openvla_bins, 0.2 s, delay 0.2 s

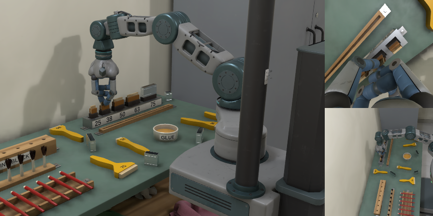R -213 -28 1703, -3 94 34, -76 -24 61, 0, tips 0 -11 157, -15 0 128, 0 8 156, 23 0 97. Base. Camera 615, 2 -95 -33

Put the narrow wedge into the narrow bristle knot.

128 128 128 128 128 128 38 128 124 128 128 128 128 128 131 128 128 128 128 128 128 128
